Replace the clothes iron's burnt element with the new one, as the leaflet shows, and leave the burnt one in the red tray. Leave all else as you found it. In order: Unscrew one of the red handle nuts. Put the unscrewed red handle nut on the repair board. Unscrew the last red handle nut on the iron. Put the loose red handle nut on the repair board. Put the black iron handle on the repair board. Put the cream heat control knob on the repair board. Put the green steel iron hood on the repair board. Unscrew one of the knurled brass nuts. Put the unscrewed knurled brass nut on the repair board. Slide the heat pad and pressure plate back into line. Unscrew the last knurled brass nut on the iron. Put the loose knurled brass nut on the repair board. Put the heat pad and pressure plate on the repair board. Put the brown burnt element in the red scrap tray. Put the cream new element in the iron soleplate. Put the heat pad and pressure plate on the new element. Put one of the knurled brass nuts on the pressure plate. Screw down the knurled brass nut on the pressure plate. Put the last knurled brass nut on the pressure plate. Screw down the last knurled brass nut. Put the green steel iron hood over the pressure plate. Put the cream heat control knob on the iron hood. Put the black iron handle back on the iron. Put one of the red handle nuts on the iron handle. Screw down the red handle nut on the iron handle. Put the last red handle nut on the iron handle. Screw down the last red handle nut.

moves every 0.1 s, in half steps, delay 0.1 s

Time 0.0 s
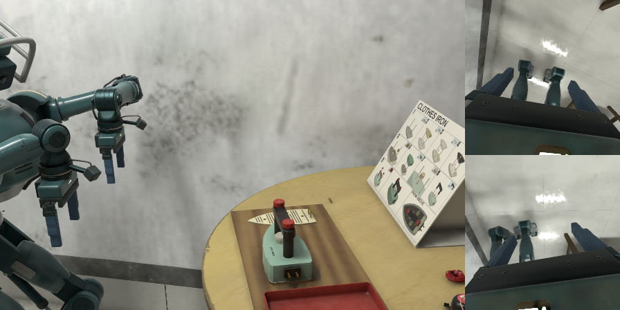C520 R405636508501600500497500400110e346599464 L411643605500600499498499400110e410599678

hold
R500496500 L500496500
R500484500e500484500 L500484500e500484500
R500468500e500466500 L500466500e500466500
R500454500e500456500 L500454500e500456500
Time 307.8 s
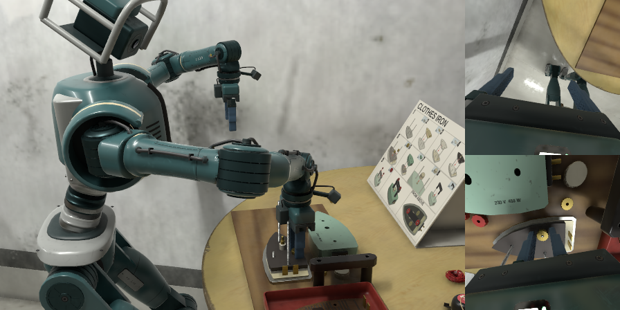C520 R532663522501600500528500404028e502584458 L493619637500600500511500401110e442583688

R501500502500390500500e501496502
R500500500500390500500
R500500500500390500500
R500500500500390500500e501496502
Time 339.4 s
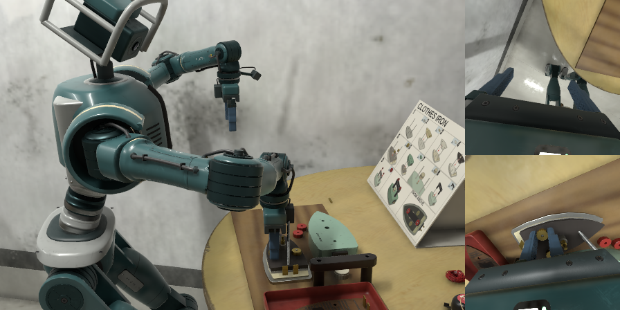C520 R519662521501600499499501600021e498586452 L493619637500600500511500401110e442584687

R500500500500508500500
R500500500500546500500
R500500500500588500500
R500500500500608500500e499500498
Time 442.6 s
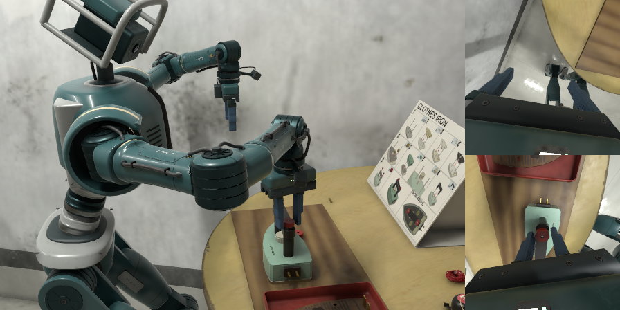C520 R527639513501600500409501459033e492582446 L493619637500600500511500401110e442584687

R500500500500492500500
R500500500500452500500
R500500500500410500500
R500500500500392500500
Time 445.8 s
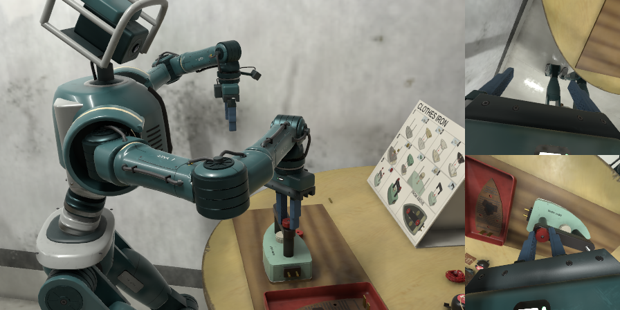C520 R527639513501600500443501582026e492586446 L493619637500600500511500401110e442584687

R500500500500614500500
R500500500500614500500e500496500
R500500500500612500500 Le502504499
R500500500500612500500e501496502
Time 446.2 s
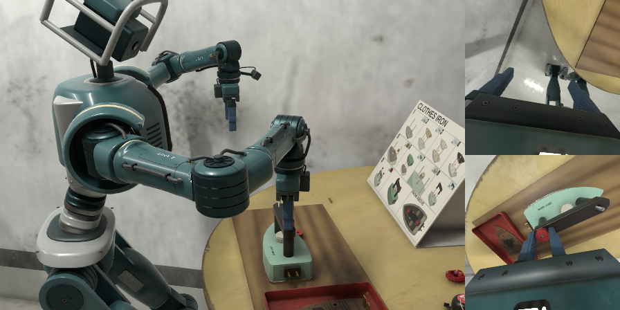C520 R527639513501600500524500597026e492585446 L493619637500600500511500401110e442583687

R500500500500614500500 Le502504499
R500500500500614500500e500494500
R500500500500614500500
R500500500500614500500
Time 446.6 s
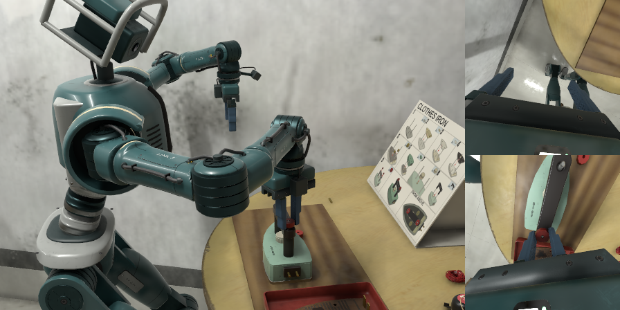C520 R527639513501600500589499545026e492585446 L493619637500600500511500401110e442584687

R500500500500614500500e498492501
R500500500500612500500
R500500500500614500500
R500500500500614500500
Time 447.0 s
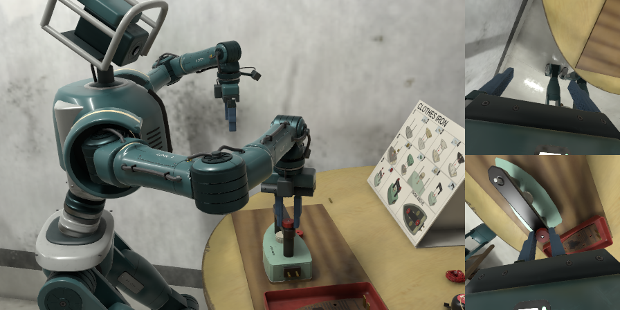C520 R527639513501600500593499462026e492584446 L493619637500600500511500401110e443585687

R500500500500614500500
R500500500500614500500e499492498
R500500500500612500500
R500500500501612502500
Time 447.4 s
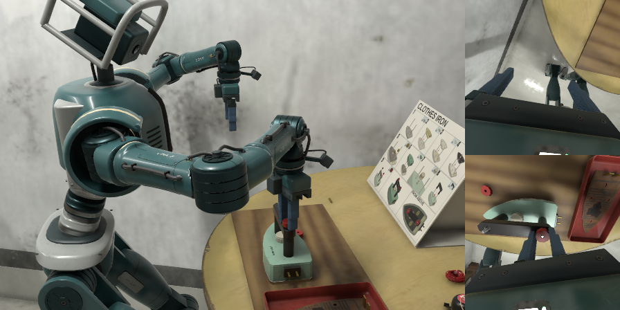C520 R527639513501600500532499405026e492584446 L493619637500600500511500401110e443585687

R500500500501614502500
R500500500500614500500e500498500
R500500500500614500500
R500500500500614500500e500496500
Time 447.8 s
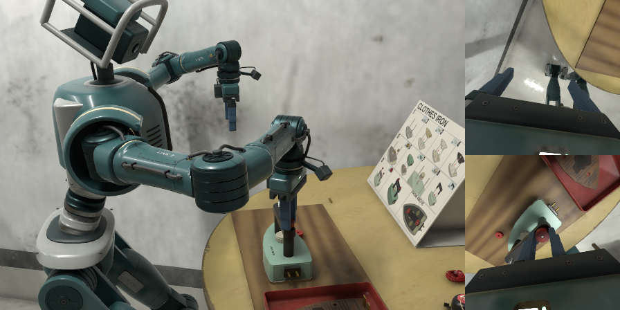C520 R527639513501600500449500414026e492583446 L493619637500600500511500401110e442584687

R500500500500606500500
R500500500500566500500
R500500500500524500500
hold
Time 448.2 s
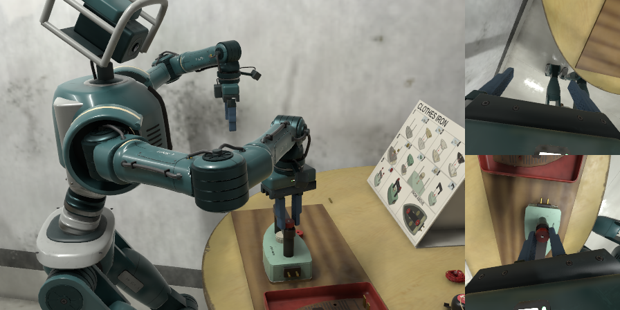C520 R527639513501600500409501458026e492583446 L493619637500600500511500401110e442584687

hold
R500500500500500500510
hold
hold
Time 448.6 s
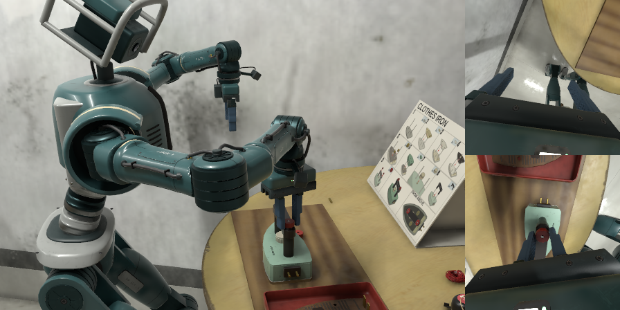C520 R527639513501600500409501459032e492583446 L493619637500600500511500401110e442584687

hold
R500496500
R500482504500496500500
R502466508500486500500
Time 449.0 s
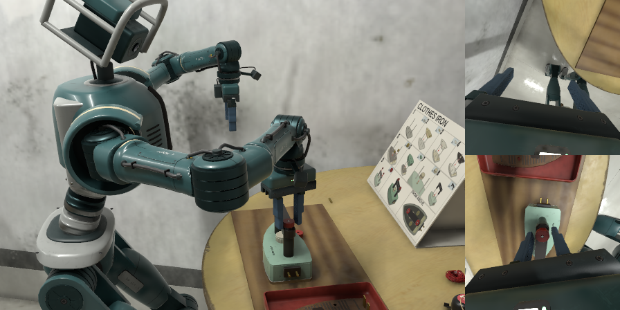C520 R527639513501600500409501458036e492583446 L493619637500600500511500401110e442584687

R505470522500458500500e514484517
R509482538500432500500e523484531
R511492546500418500500
R511498549501414502500
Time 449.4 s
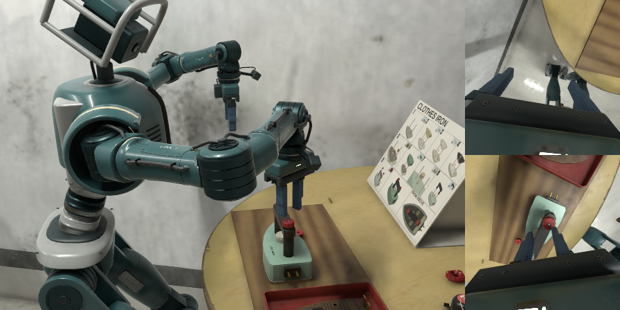C520 R528633519501600500431500428036e495580449 L493619637500600500511500401110e442584687

R511500549503412501500
R511500546502412499500
R511500546502412499500e524500539
R511500549500412500500e524496544
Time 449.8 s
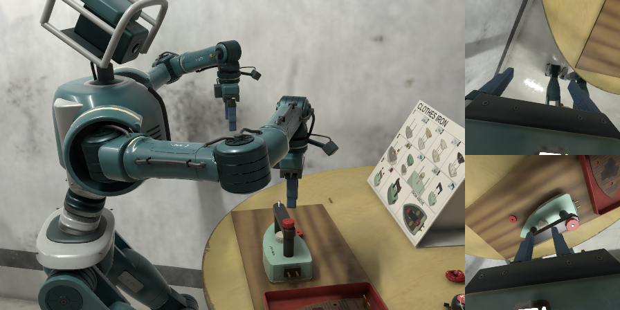C520 R531633529500600501490501401036e502581458 L493619637500600500511500401110e442584687

R511500549499412498500e523498547
R512500548502412499500e520504541
R511500546502412499500e518504542
R511500546502412499500e517504543
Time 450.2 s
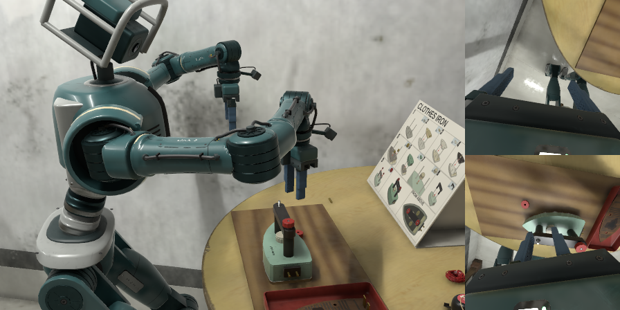C520 R533633540500600501554501416036e507581468 L493619637500600500511500401110e442584687

R512500548499412498500e516506546
R512502548499412498500e515504549
R510512547502416499500e511504542
R509526541502426499500
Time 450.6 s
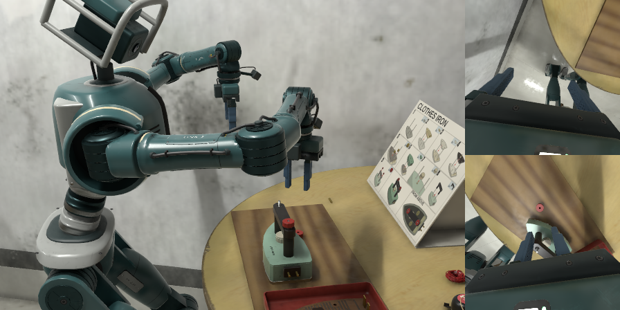C520 R536633550500600500594500467036e510582478 L493619637500600500511500401110e442584687

R507548526502452499500
R504568511500478500500
R501586502
R500594500
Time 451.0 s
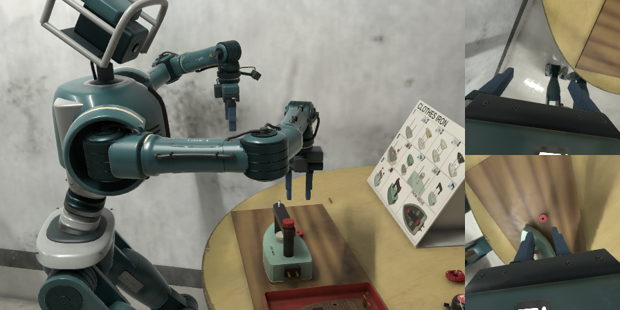C520 R537645555500600500600500497036e512587484 L493619637500600500511500401110e442584687

R500582500
R500558500
R500530500
hold
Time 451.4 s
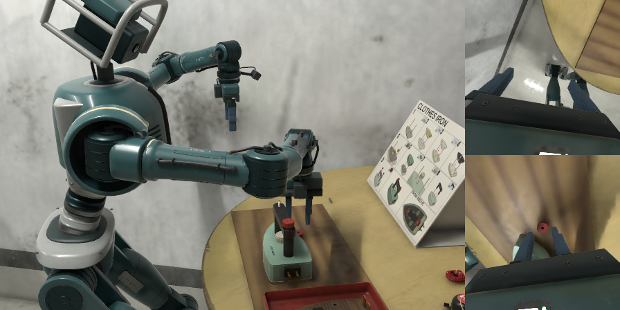C520 R537661555500600500600500497036e512596485 L493619637500600500511500401110e442584687

hold
hold
R500516500e499502498
R500530500e500508504
R500532500
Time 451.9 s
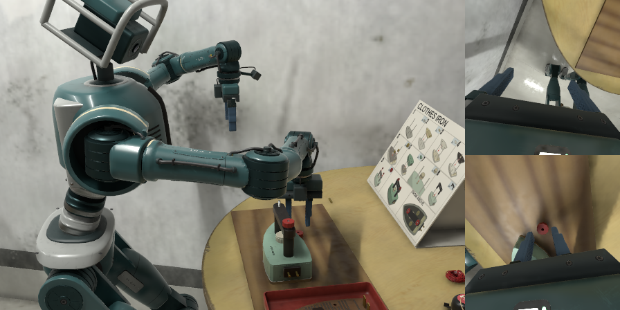C520 R537663555500600500600500497036e512597485 L493619637500600500511500401110e442584687

R500526500
R499520498
R500516500
R500508500
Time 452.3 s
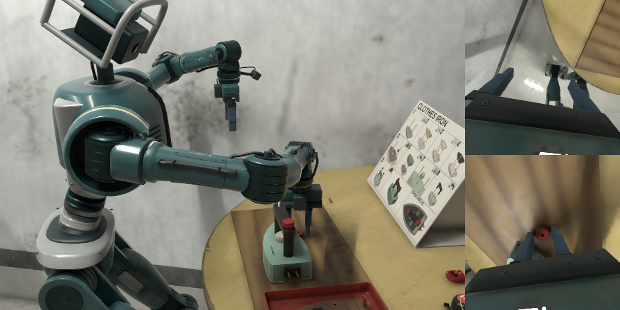C520 R537669555500600500600500497036e512600486 L493619637500600500511500401110e442584687

R500502500
R500500500502500499464
hold
R500500500500500500500
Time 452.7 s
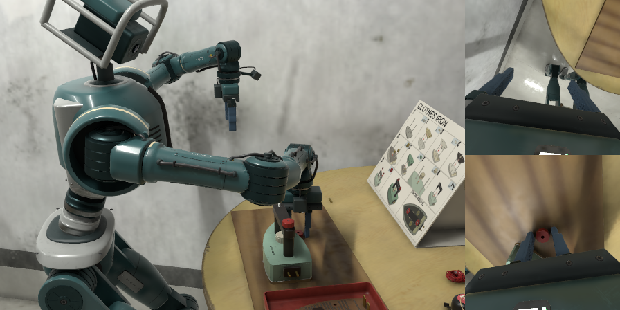C520 R537670555500600500600500497031e511600486 L493619637500600500511500401110e442584687

hold
hold
hold
R500478500
R500454500
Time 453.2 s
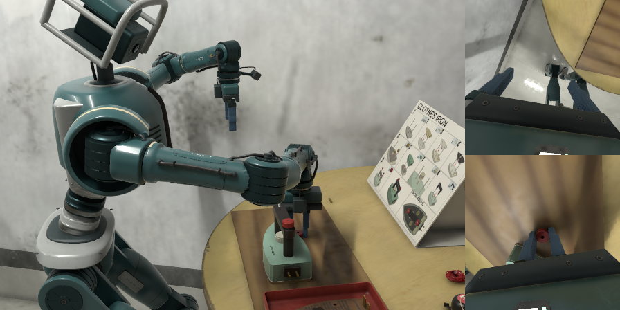C520 R537670555500600500600500497025e511600486 L493619637500600500511500401110e442584687

R500430500
R499416498
R499402498e503448496
R499398498498498501500e501442497 Le500500500
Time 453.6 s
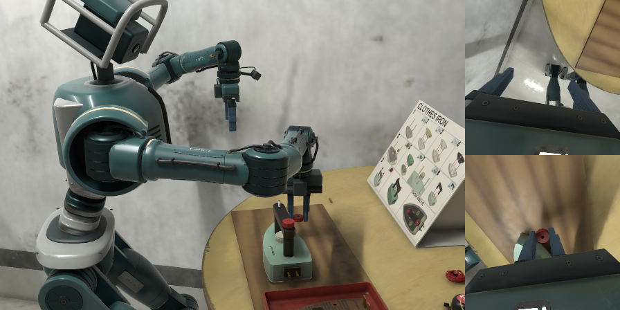C520 R537656555501600501600499497025e512594484 L493619637500600500511500401110e442584687

R499400498500490500500e498448496
R497410495500478500500e497454499
R492430489500450500500
R487452484500424500500
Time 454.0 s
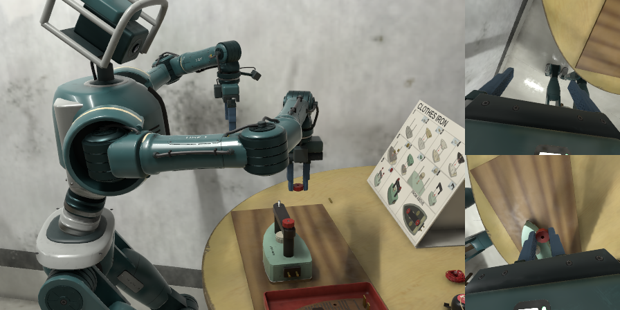C520 R536634555501600501600499505025e511582483 L493619637500600500511500401110e442585687

R483472482500412500500
R485484481500410500500
R485494481500410500500e495502478
R485498481500410500500e495498482
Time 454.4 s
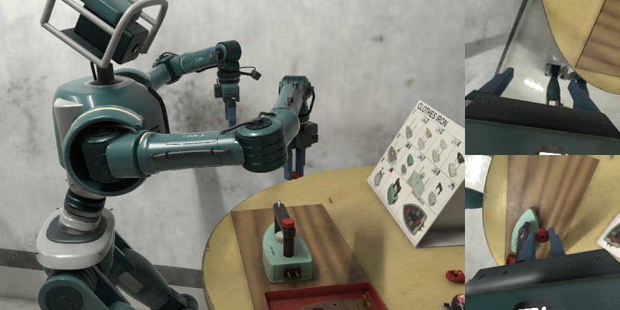C520 R533627551500600500578500563025e510581479 L493619637500600500511500401110e443585687

R485500481500410500500e495500482
R485500481500412500500
R485500481500412500500
R485502481500410500500
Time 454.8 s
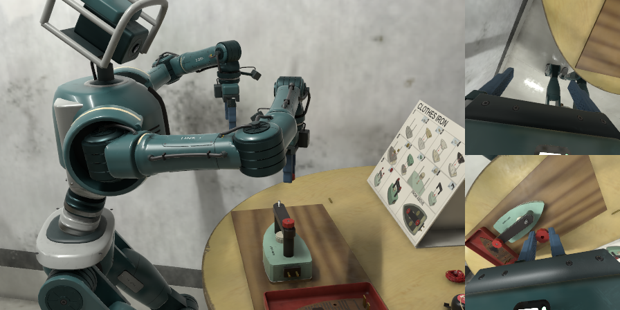C520 R530626547500600500521500598025e509581475 L493619637500600500511500401110e443584687

R485502481500410500500
R483500482500410500500e492502477
R485500481500410500500e492496481
R486500483500412500500
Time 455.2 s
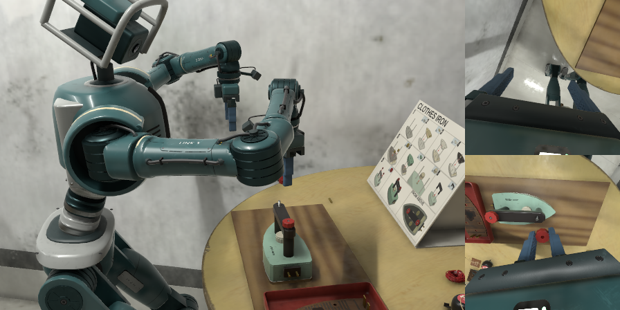C520 R526627542500600500455500589025e508583470 L493619637500600500511500401110e443585687

R487500484502426499500
R492500489502442499500
R496500493500468500500
hold
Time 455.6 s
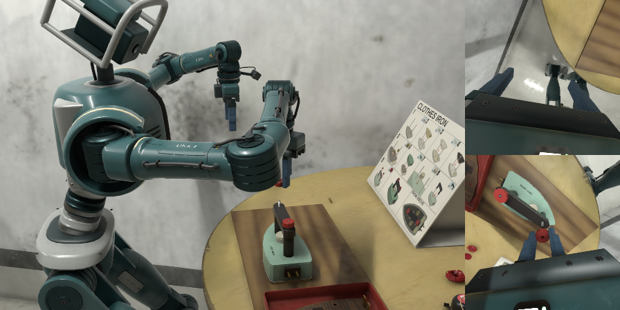C520 R524626539501600500414501551025e506584467 L493619637500600500511500401110e443585687

hold
R500500500500500500500
hold
R498512501
R499534503500498500500
